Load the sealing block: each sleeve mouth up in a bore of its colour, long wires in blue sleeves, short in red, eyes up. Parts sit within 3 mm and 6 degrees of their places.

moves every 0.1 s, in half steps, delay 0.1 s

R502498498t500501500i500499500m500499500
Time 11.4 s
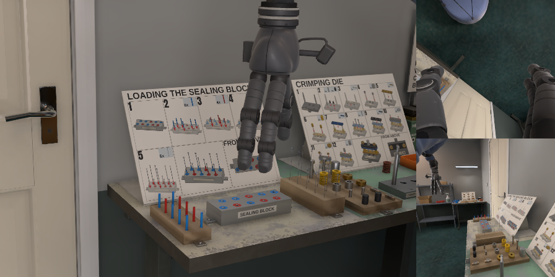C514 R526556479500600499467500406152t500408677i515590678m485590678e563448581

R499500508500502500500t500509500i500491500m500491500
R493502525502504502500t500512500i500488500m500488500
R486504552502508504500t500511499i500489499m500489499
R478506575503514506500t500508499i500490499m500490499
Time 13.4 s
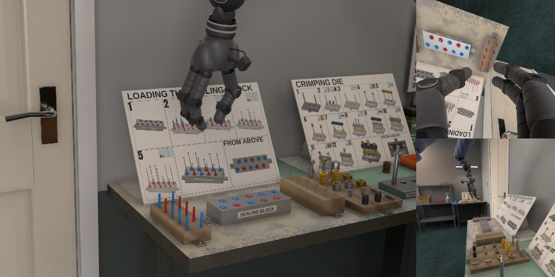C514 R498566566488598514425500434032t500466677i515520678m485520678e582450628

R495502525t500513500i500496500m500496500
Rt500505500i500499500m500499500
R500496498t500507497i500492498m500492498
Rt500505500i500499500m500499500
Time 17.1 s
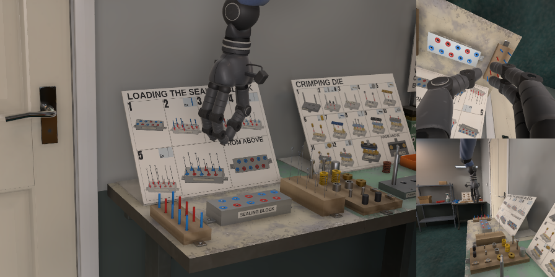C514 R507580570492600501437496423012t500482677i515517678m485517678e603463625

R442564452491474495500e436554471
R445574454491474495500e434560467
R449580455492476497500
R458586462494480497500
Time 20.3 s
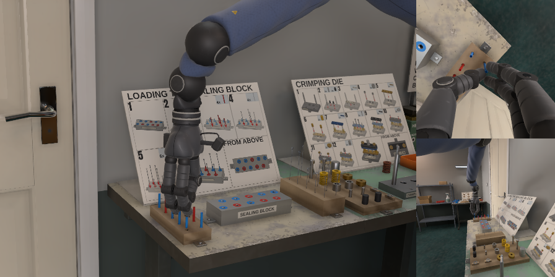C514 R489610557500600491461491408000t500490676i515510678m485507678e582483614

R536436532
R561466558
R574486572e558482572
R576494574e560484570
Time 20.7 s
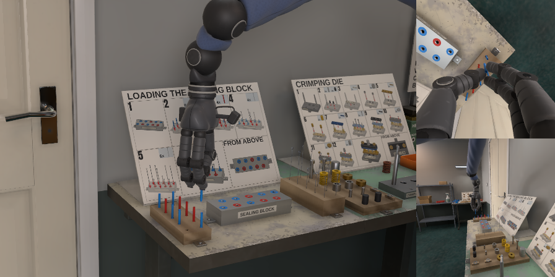C514 R501601568499600491461491408000t500490676i515510678m485507678e593476625

R576500570e560490568
R574504568e560496566
R571510565e557502562
R567514561e552506557
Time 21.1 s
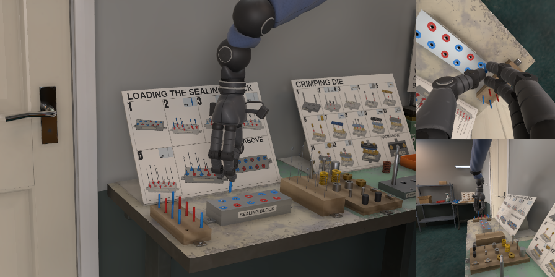C514 R515602582499600491461491408000t500490676i515510678m485507678e604474637

R554520550
R540524536
R522528518
R506526503
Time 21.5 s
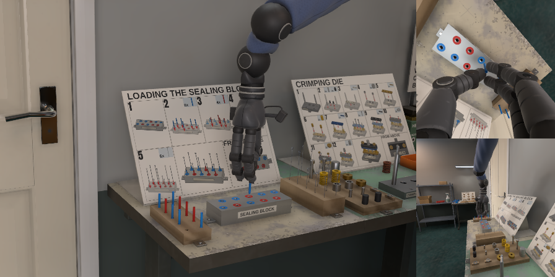C514 R525607592499600490461491408000t500490676i515510678m485507678e614475648

R500516496
hold
hold
hold
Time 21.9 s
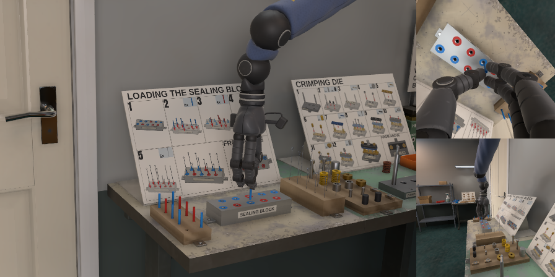C514 R526610592500600491461491408000t500490676i515510678m485507678e613478649

R502506500
R504516502
R502526500e488514499
R500532498502500500500e484518498
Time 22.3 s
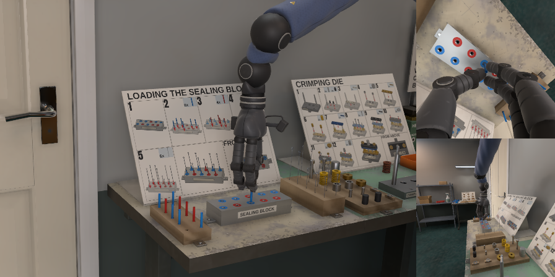C514 R526613593500600491461491408000t500490676i515510678m485507678e613479649

R500530496e484524502
R502524498e490522505
R502512498e494512503
hold
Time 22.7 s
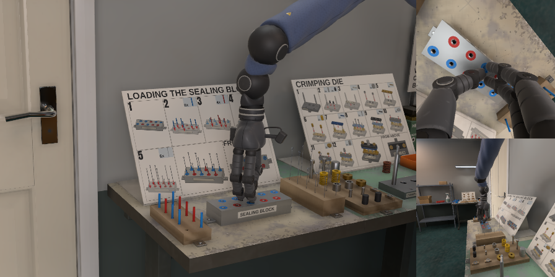C514 R526619593500600491461492408000t500490676i515510678m485507678e610482649

hold
Rt500501500
Rt500500499i500499500
Rt500498500i500502500m500502500
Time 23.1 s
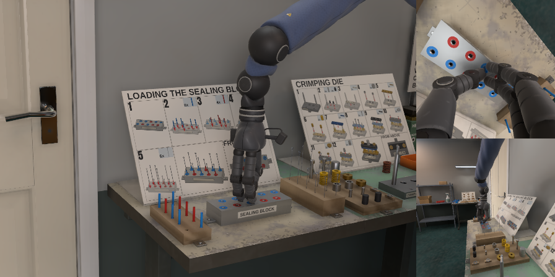C514 R526619592500600491461492408000t500490676i515510678m485507678e610482649

Rt500497500i500503500m500503500
Rt500496500i500505500m500505500
Rt500493500i500506500m500507500
Rt500493501i500504500
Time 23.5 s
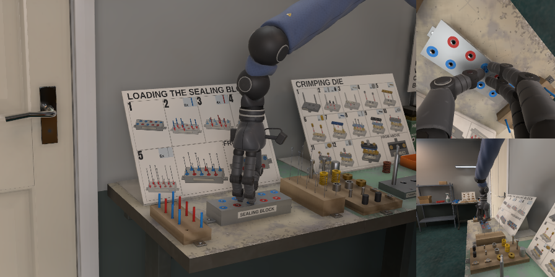C514 R526619592500600491461492408006t500485676i515515678m485512677e610482649

Rt500494501m500505501
R500484498t500495501
R498462498
R475450491t500501500
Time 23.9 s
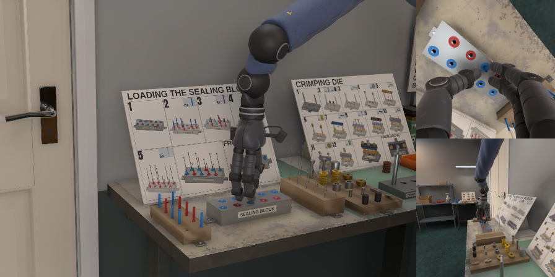C514 R526616593500600491461492408015t500479677i515516678m485516678e612480649

R440458480e463490460
R411476474t500503500e439500442
R396488469e428512433
R394494469e428522433
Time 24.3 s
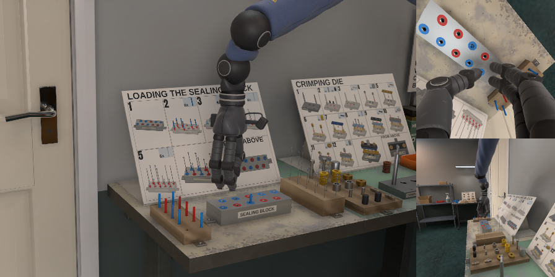C514 R511610589500600491461492408013t500481677i515516678m485517678e605479641

R394496471e430526431
R396500473500500502500e430530429
R400506473e432536427
R415518475e441540436
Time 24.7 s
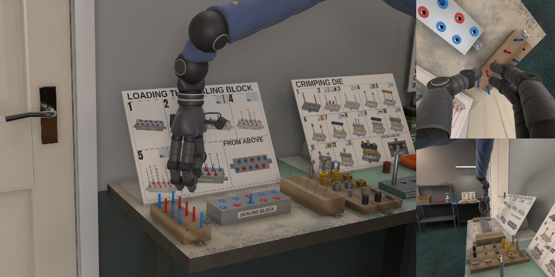C514 R485610582501600491461492408012t500482677i515516678m485517678e585485621

R438526481e452542451
R462532488e469540473
R485534494e483534492
R500526496e490524501
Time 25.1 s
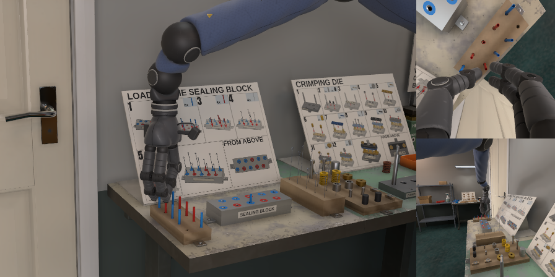C514 R476617580501600491461492408012t500482677i515517678m485517678e578492614

R502510498500500502500e496512502
hold
hold
hold
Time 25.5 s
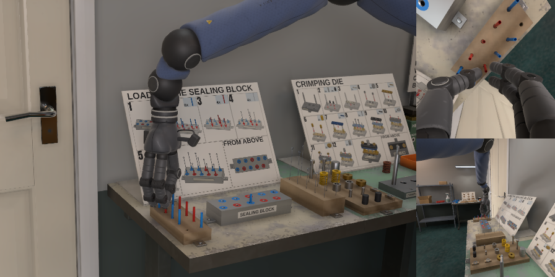C514 R476619580500600491461492408012t500482677i515517678m485517678e578492614

Rt500505500i500495500m500495500
R500500498
Rt500505500i500495500m500494500
R502500498t500505500i500494500m500494500
Rt500505500i500494500m500495500
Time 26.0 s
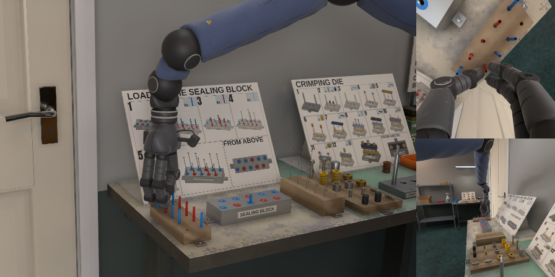C514 R476619580500600491461492408002t500487677i515511678m485511678e578493614

Rt500502499i500498499m500498499
hold
R500494498
R500472498t500502500i500498500m500499500
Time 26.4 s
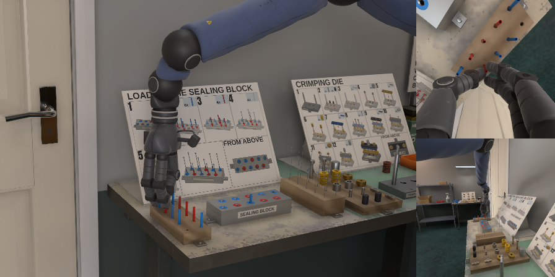C514 R476619580500600491461492408000t500489676i515510678m485508678e578493614

R504446498i500498500
R514424498
R528420501i500497499
R559436510e544452533
